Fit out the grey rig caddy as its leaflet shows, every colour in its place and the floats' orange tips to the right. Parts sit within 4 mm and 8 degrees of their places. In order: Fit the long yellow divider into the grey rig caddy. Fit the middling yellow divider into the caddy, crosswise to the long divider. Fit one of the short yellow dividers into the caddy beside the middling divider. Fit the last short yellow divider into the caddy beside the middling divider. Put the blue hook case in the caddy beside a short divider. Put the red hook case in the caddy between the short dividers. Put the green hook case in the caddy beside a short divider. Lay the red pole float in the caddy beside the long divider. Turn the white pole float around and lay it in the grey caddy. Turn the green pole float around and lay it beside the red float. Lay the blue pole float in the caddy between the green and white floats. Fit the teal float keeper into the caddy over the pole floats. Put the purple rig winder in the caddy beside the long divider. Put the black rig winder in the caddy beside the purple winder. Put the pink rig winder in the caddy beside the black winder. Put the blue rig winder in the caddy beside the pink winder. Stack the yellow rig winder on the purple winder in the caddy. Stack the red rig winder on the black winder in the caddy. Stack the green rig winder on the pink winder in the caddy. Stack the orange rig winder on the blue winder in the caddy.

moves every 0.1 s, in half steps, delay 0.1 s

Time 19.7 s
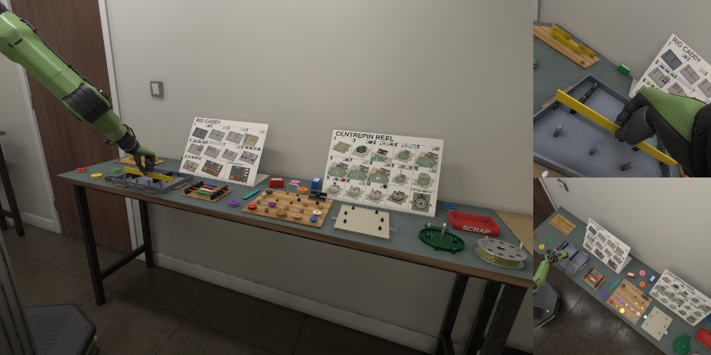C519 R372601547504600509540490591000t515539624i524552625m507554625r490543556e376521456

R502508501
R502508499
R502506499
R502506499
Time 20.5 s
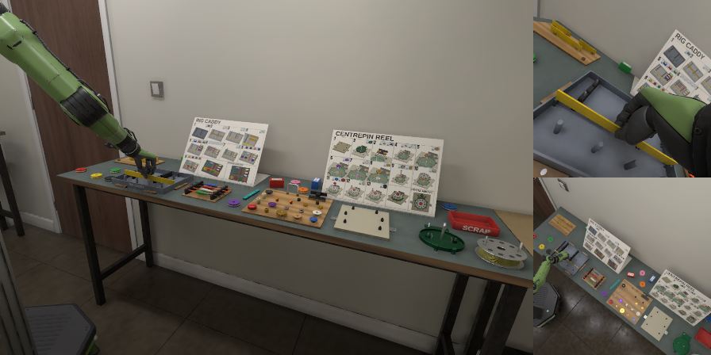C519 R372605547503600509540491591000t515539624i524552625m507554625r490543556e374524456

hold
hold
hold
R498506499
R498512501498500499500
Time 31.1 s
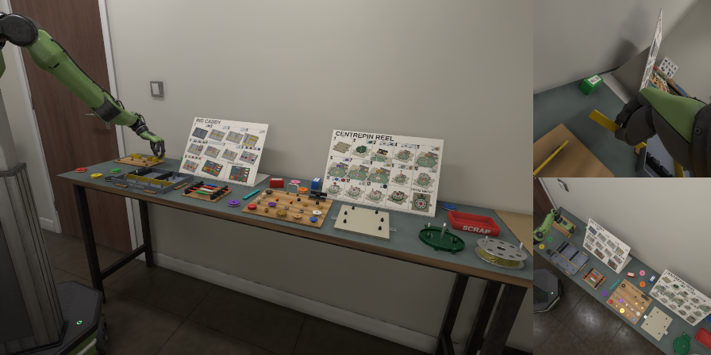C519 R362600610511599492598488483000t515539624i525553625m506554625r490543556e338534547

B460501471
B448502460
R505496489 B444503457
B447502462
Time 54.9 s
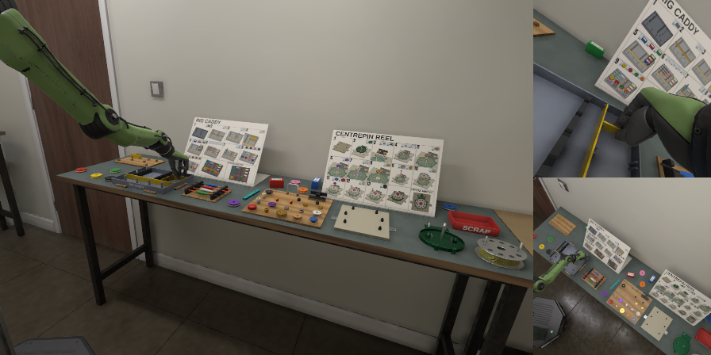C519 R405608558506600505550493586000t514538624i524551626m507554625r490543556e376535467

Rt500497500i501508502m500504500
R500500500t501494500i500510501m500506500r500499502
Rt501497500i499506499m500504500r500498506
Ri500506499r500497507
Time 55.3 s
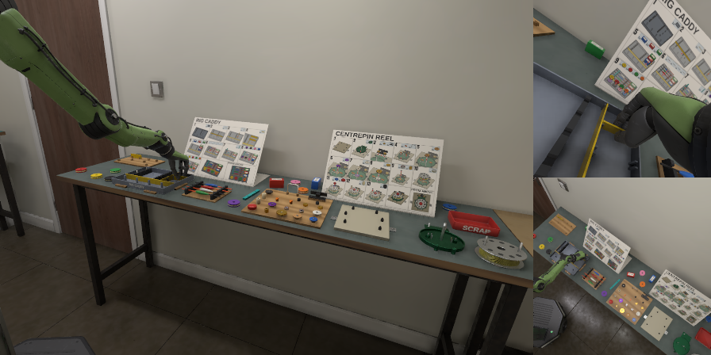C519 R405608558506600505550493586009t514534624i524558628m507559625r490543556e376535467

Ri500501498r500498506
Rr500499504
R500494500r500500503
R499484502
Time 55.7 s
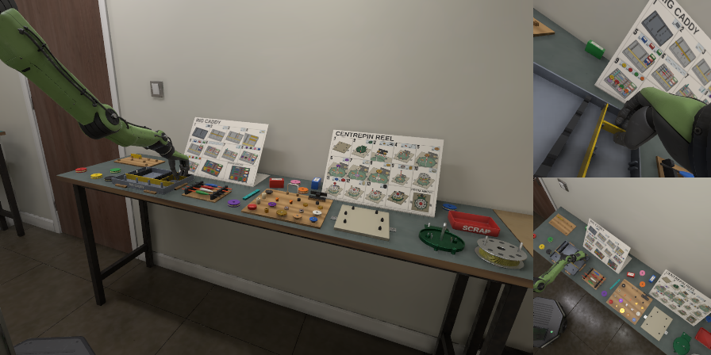C519 R405608558506600505550493586013t515533624i524561625m507561625r490540564e376535467

R508472494501502498500
R519464485501506498500
R537466467499514498500t500499500i500501500m500501500
R552472450500522500500
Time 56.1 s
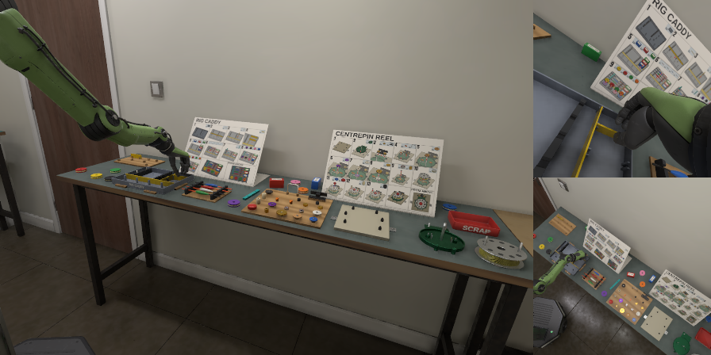C519 R407603557508600505552492585013t515533624i524561625m507561625r490540566e378536463

R564480437500526500500
R564484431500528500500
R562482428502528499500
R560482428502530499500
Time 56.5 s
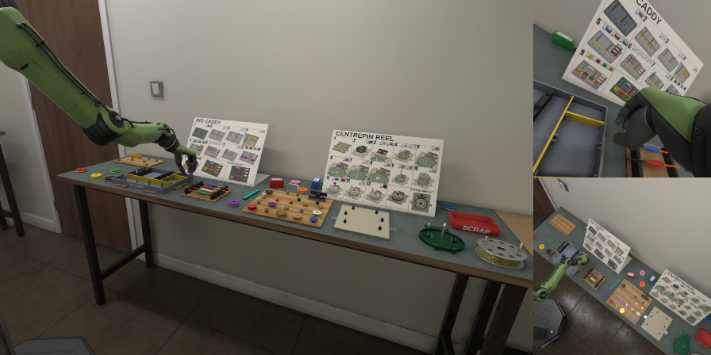C519 R419599545509600503565492575015t515532624i524562625m507562625r490540566e387536453

R555482432504528499500
R544484440504526499500
R531488457502518499500
hold
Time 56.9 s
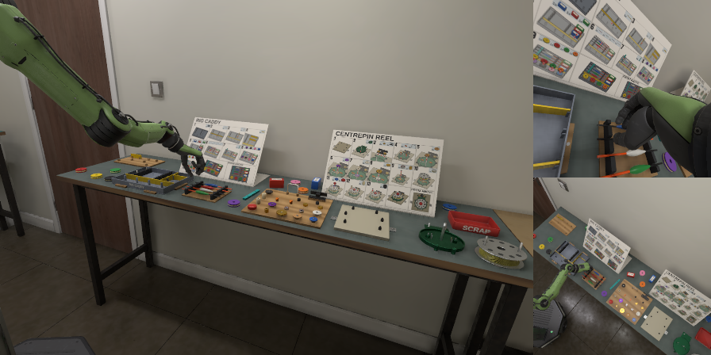C519 R430595531510599505579489561015t515532624i524562625m507562625r490540566e397534441

R503496497
hold
hold
B503500503
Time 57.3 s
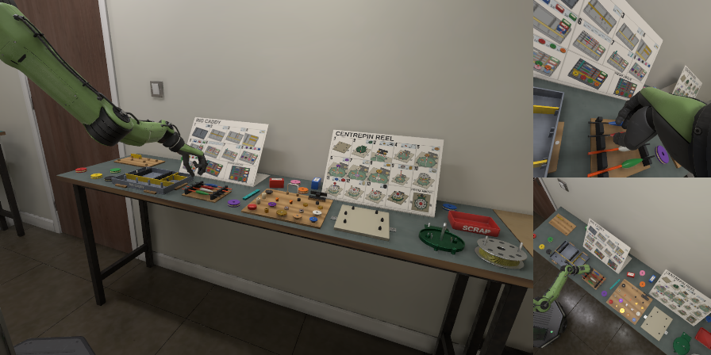C519 R432594529511599504581488558015t515532624i524562625m507562625r490540566e398533439

B511500513
B523501526
R496502507 B536501538
R495504511 B547501546
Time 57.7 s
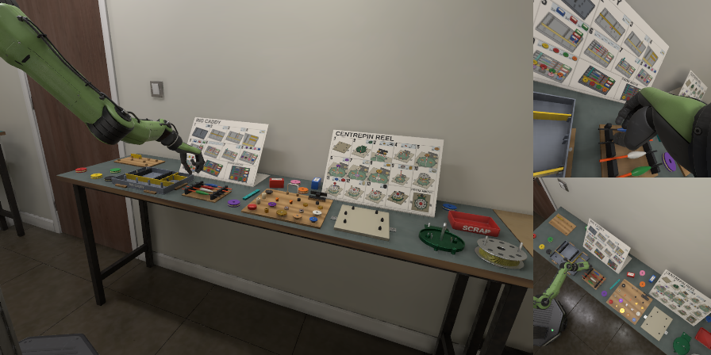C519 R425594538511599506578488562015t515532624i524562625m507562625r490540566e396533448

B555502557
B561503569
R498498501 B565504575
R495498503 B567504577
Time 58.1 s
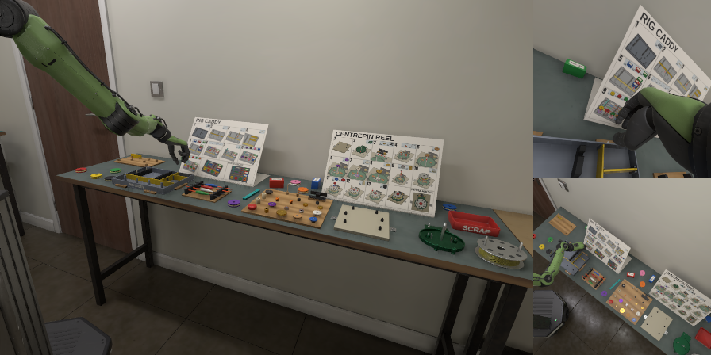C519 R397594578510599507567489574015t515532624i524562625m507562625r490540566e383533484

B566504576
B563504572
B557503566
R502496494 B548502556
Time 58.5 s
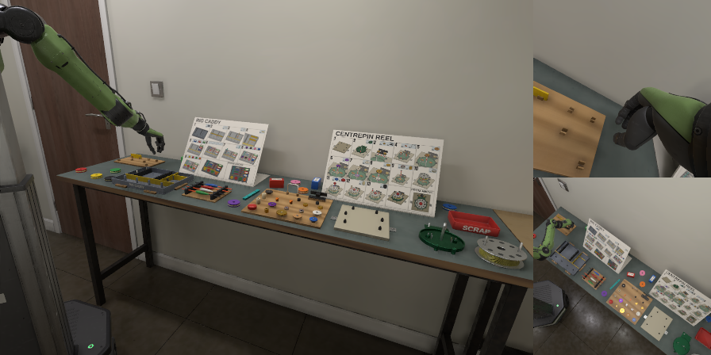C519 R351595621508599508549489586015t515532624i524562625m507562625r490540566e358533525

B537501544
B526501532
R506498495 B514500517
R506498495
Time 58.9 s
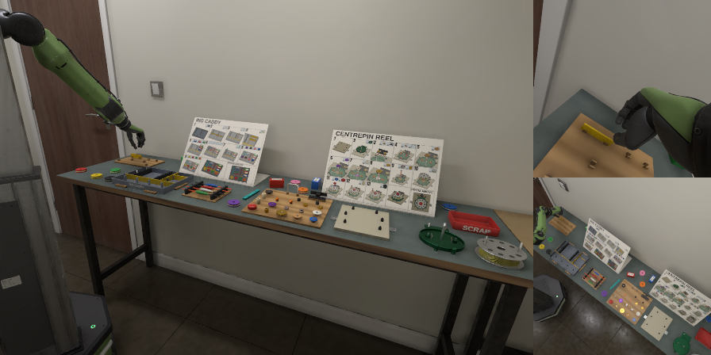C519 R319594641507599509537489592015t515532624i524562625m507562625r490540566e339533548

R507498496
hold
hold
hold
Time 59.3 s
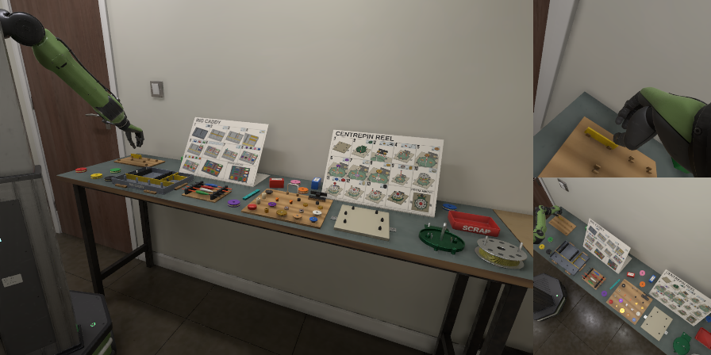C519 R319594642507599510537488592015t515532624i524562625m507562625r490540566e338533549

hold
hold
hold
hold
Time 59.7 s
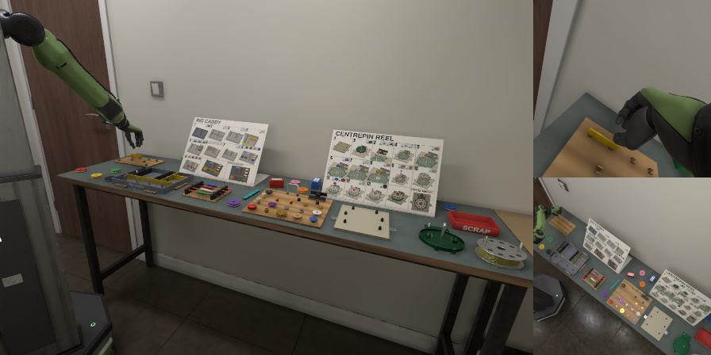C519 R318594642507599510536488592015t515532624i524562625m507562625r490540566e338533549

R498500499
R498504501
R494522500497498503500
R491538502496498505500
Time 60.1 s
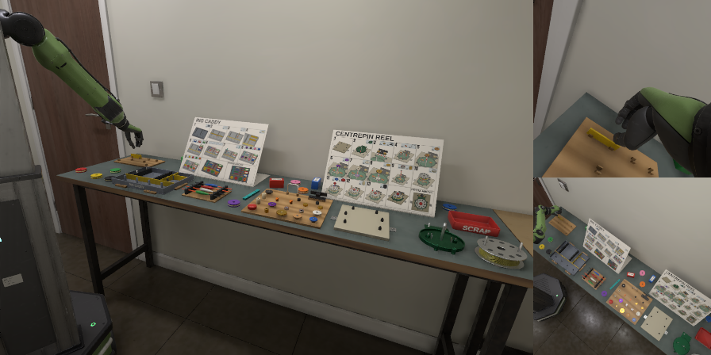C519 R317594642507599510536488592015t515532624i524562625m507562625r490540566e337533549

R493542502496498505500
R497536503
R499530502497500503500
R500526500
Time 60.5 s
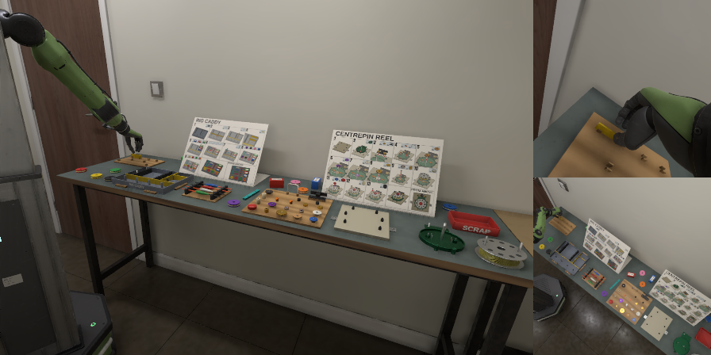C519 R316602643504600507535492593015t515532624i524562625m507562625r490540566e333535550

R501522498499500502500
R500516500499500502500
hold
hold
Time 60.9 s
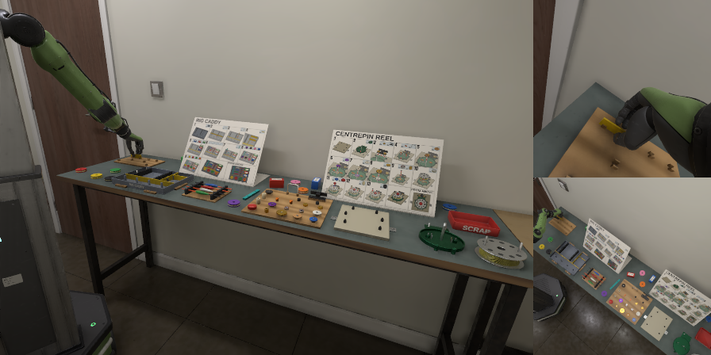C519 R316607643502600506536493593015t515532624i524562625m507562625r490540566e330536550

hold
Rt500505500i500496500m500495500
hold
Rt500505500i500496500m500495500
Rt500505500i500496500m500495500
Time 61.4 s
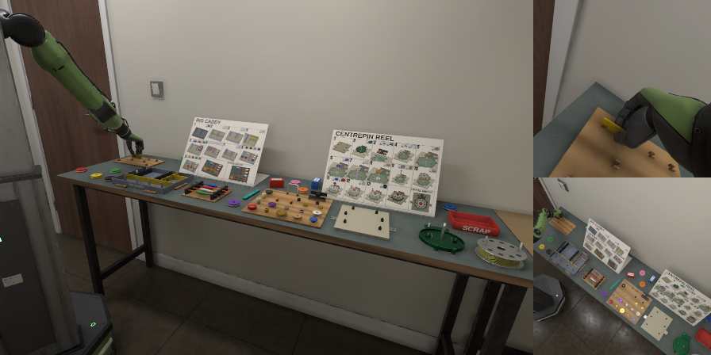C519 R316607643502600506536494593008t515535624i524559625m507558625r490540566e330536550

Rt500504500i500496500m500495500
Rt500505500i500495500m500495500
Rt500500499i500495500m499500500
Rt500503499i500499500m499498499
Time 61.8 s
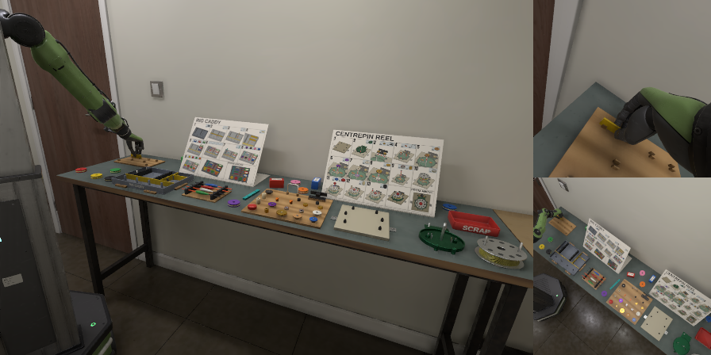C519 R316607643502600506536493593001t515539625i524555625m507554626r490540566e330536550

Rt500508498i499499499m499496498r500500499
Rt501513496i499498498m500494497r500500497
R500498500i499496498
R500486500501500498500i499495498m500494497r500500497
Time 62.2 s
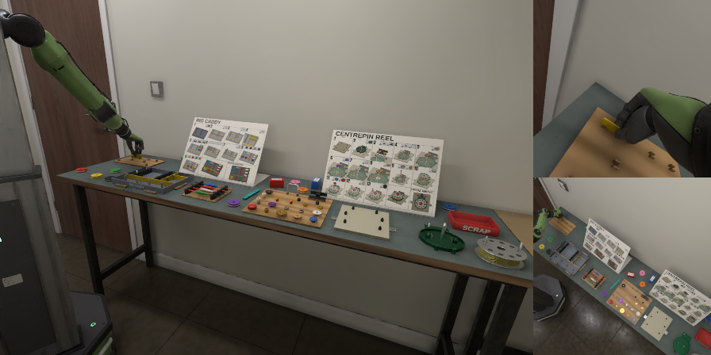C519 R316607643502600506536493593000t515540625i524554625m506554626r490540564e330536550

R505472497503498497500m499493497r500500497
R528460489506496493500
R552458478510492488500r500500497
R572462458510486486500
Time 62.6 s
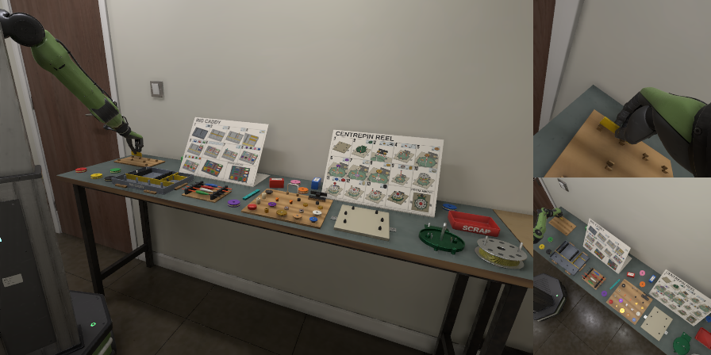C519 R318602642505600508535490593000t515540624i524554625m506553626r490540561e335535549

R574470438510478488500m500494497r500501497
R559478419505470491500
R537484407499466496500
R515492396492466500500r500501499
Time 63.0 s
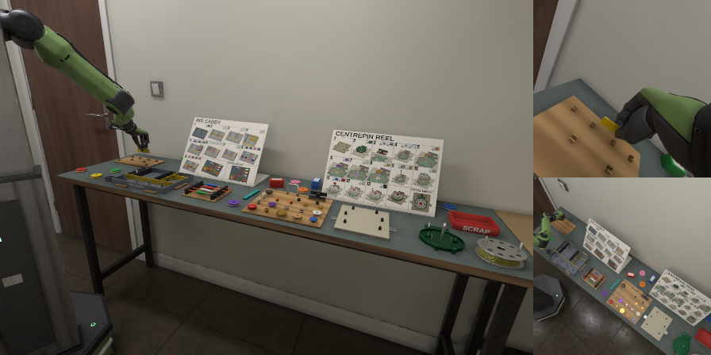C519 R332595631511598516520482596000t515540624i524554625m507553626r490541557e357524540

R499500394485468502500
R490506404482472503500
R491508423484480504500r500501499
R497506453491490504500
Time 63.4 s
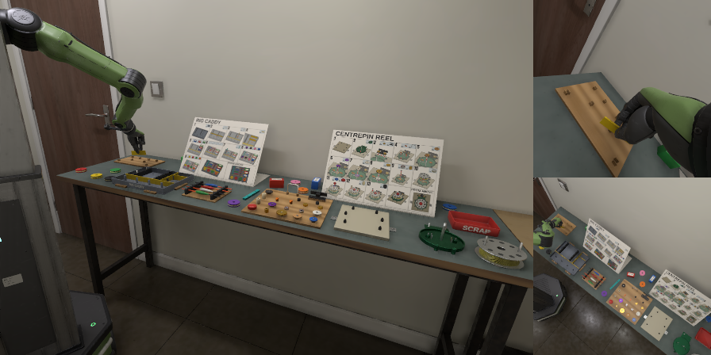C519 R333595611508599511497490599000t515540624i524554625m507553626r490542557e372507537

hold
hold
hold
hold
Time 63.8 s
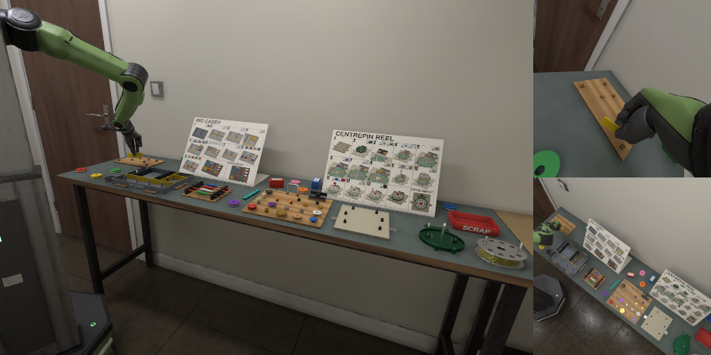C519 R333595605506600507493494600000t515540624i524554625m507553626r490543556e374503537

hold
B495500501
B483500504
R501498498 B467500507
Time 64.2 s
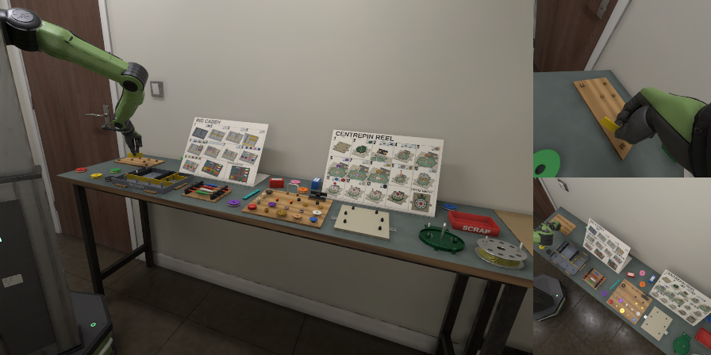C519 R333596605506600506493494600000t515540624i524554625m507553626r490543556e374503536

B453500510
B444500511
B442499513
B448499512
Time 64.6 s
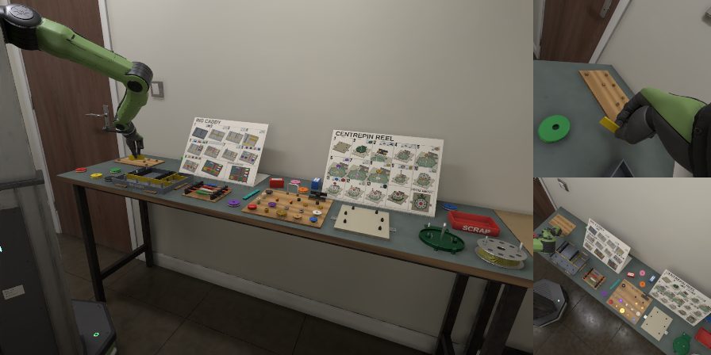C519 R342595590506600507490494599000t515540624i524554625m507553626r490543556e383503526

B459500509
B475500504
B490500500
B500500489
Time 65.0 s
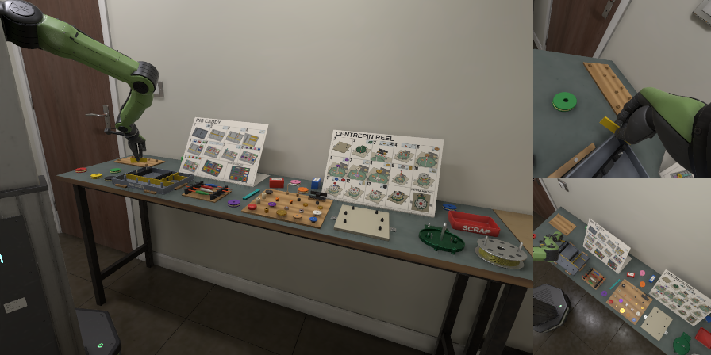C519 R348595580505600507488493599000t515540624i524554625m507553626r490543556e392503515

B502500471
R500500500 B501500454
R506500495500500500500 B500500440
B499500431
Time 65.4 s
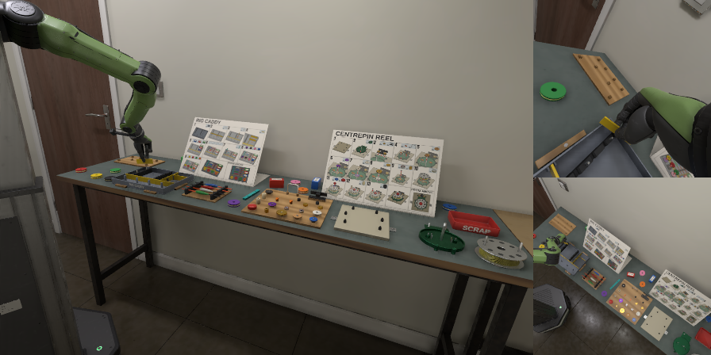C519 R360595577507600506497494600000t515540624i524554625m507553626r490543556e397502509

R502500499 B499500426
B500500428
B500500434
B500500444
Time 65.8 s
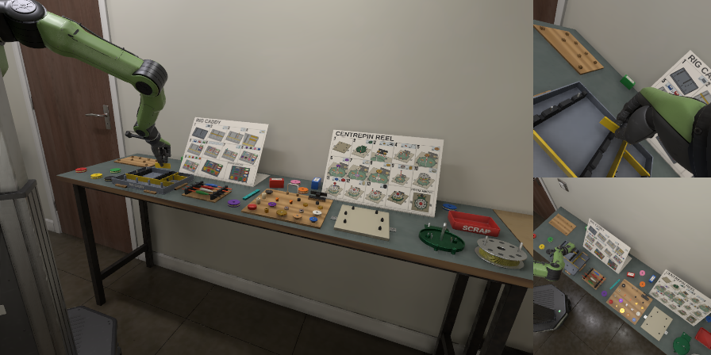C519 R387595561507600505517494598000t515540624i524554625m507553626r490543556e409502488

B500500457
R498498499 B500500474
hold
R495500503
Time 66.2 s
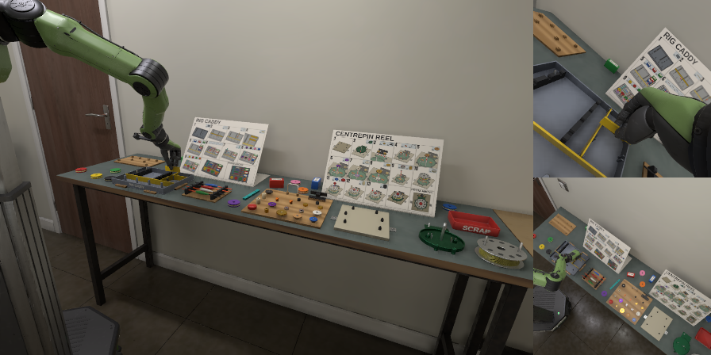C519 R399595551508600504528494596000t515540624i524554625m507553626r490543556e414502474

hold
hold
hold
R504508493498502499500
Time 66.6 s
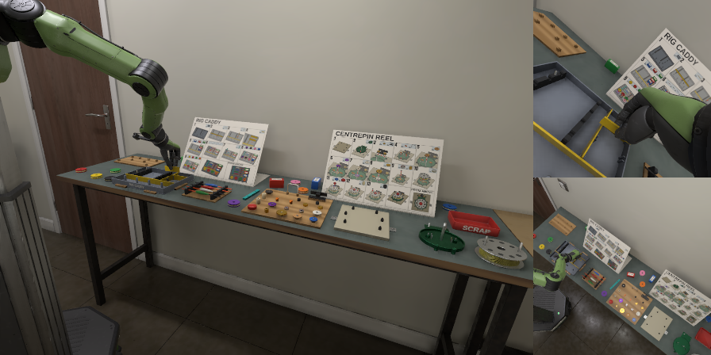C519 R399595552508600504527494596000t515540624i524554625m507553626r490543556e414503473

R508516486498504499500
R511518482496504499500
R511516482498504499500
R510514486498502499500
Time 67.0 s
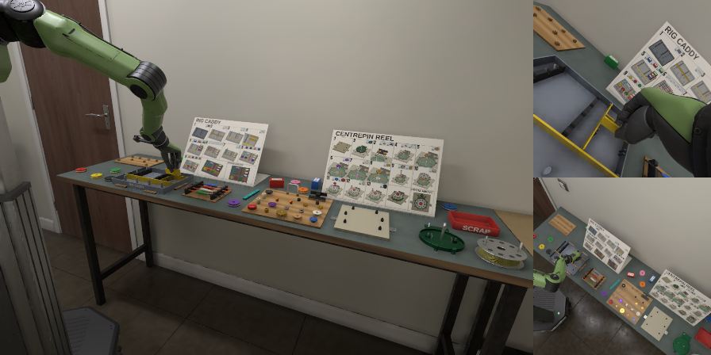C519 R400598549509600502529495596000t515540624i524554625m507553626r490543556e413505472

R505514491
R501512496500500500500
R500510500
R498508501
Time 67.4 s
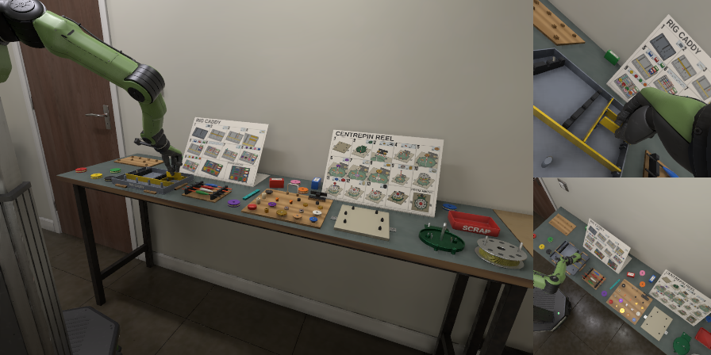C519 R402601547508600501530496595000t515540624i524554625m507553626r490543556e412507470

R498508501
R498506501
R498506501
R498508499
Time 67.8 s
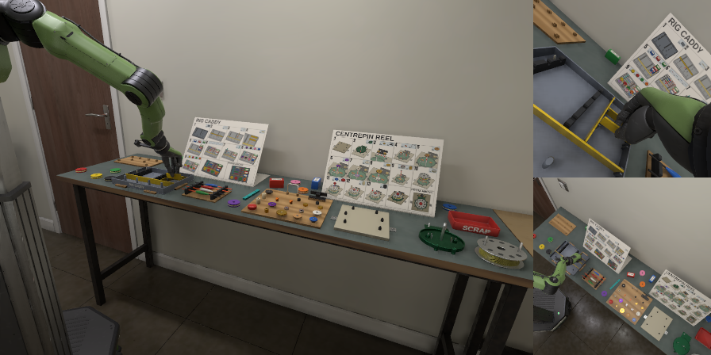C519 R401602548508600502530496595000t515540624i524554625m507553626r490543556e411509469

R498510499
R500510500
R500510500
hold
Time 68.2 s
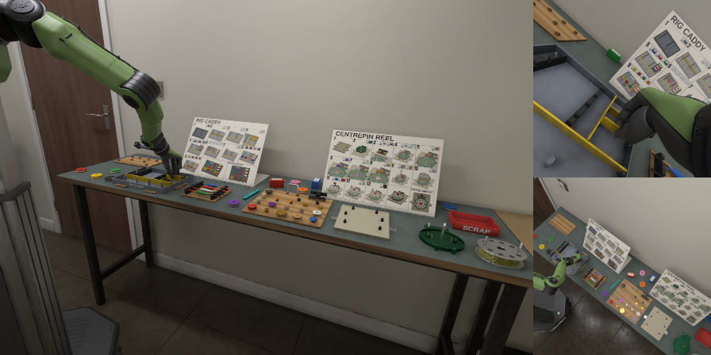C519 R401605548509600501530496595000t515540624i524554625m507553626r490543556e409512468

hold
hold
R500508500
R500514500
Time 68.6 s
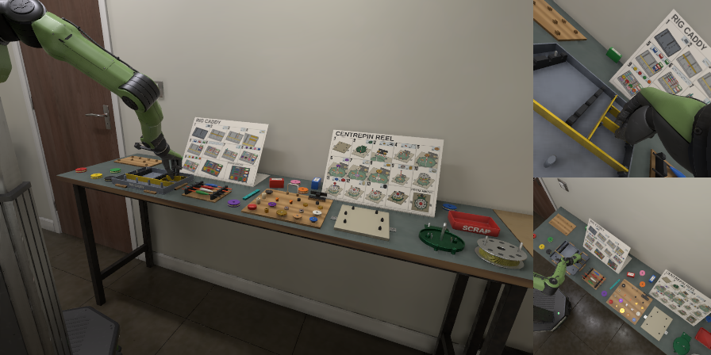C519 R401605548509600502530496595000t515540624i524554625m507553626r490543556e409513468

R501516498t500510497
R502512501
R502508501
hold
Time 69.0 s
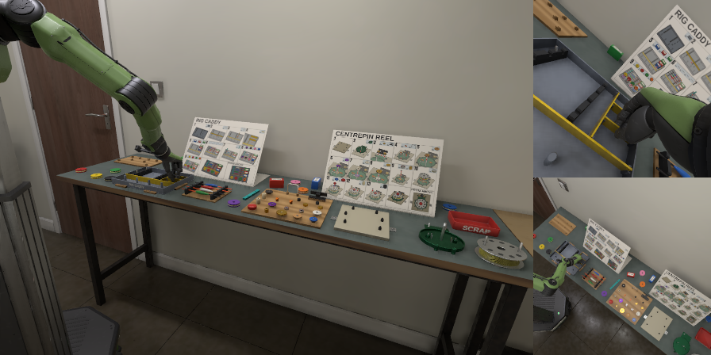C519 R401608548509600502530496595000t515540625i524554625m507553626r490543556e407516467

hold
Rt500508497i499497499m499495498
Rt500503499i500499499m500498499
Rt500499500i500501500m500501500
Rt500498500i500502500m500502500
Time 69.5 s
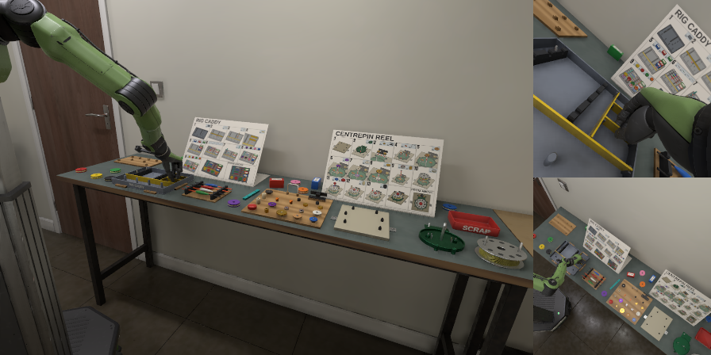C519 R401608548508600502530496595000t515540625i524554625m507553626r490543556e406516467

Rt500497500i500503500m500504500
Rt500496500i500504500m500504500
Rt500495500i500505501m500506500r500498504
Ri500503501r500497506
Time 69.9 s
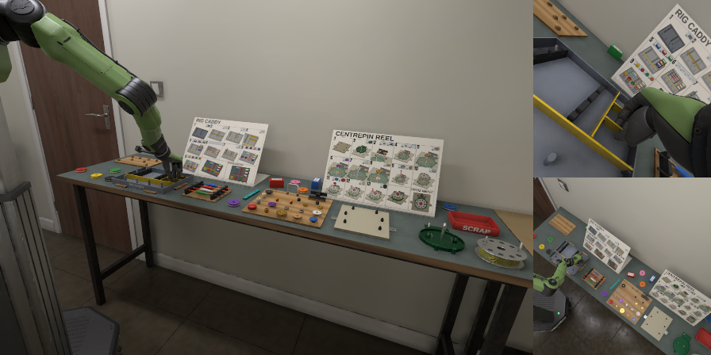C519 R401608548508600501530496595006t515536625i524558625m507557626r490543556e406516467

Rr500497507
Rr500499506
R500498500m499500500
R500488500r500501503
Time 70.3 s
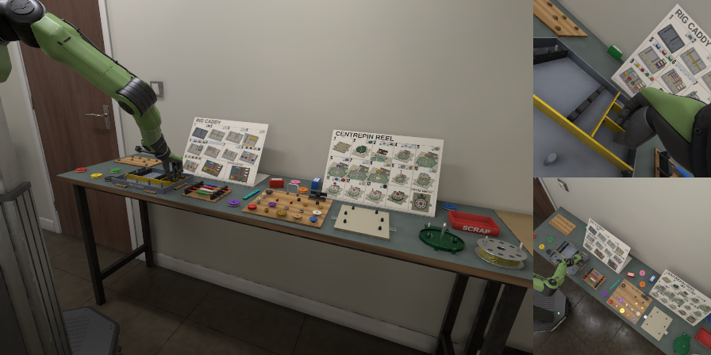C519 R401608548508600501530496595013t515533625i524561626m507561626r490539563e406516467

R500476500
R499466498499496496500
R494462492495494490500t500497500i500503500m500503500
R477462485491504487500t500488500i500512500m500511500
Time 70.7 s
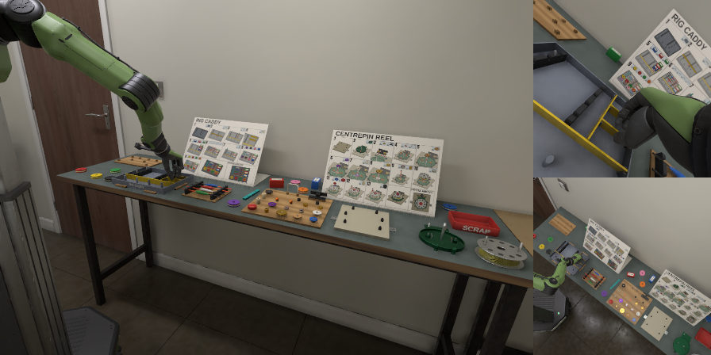C519 R402604547509600501529496596013t515533625i524561626m506561626r490540566e409512468

R459464476490518485500t500481500i500517500m500518500
R447466468489528487500t500475500i500521500m500520500
R443468465490530491500t500478499i500522499m500522499
R443468461490532493500
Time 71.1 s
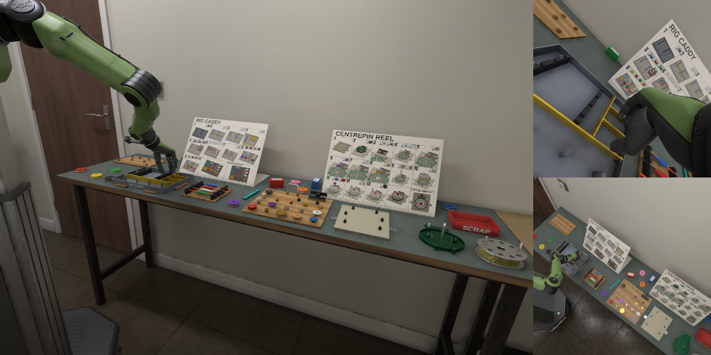C519 R395597543519598494538499593048t515515625i524578626m506579626r490540566e410511468

R443466459489532495500
R442464454486532498500t500498500
R442462450486532498500
R438460447483532501500
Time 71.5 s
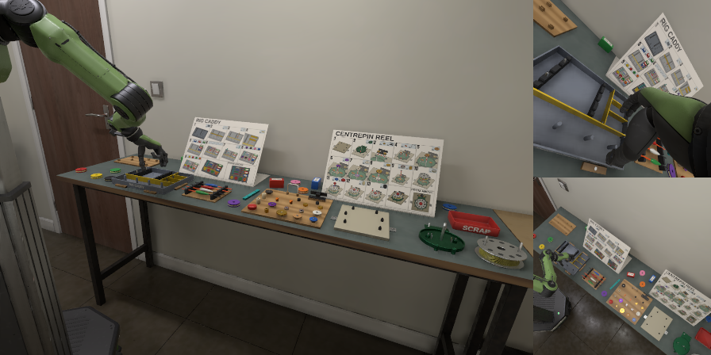C519 R384590534519597482558504582077t515501624i524593625m506593625r490540566e403521464

R438460447482530503500
R443468450484526504500
R455480460486520504500
R474492476491512504500
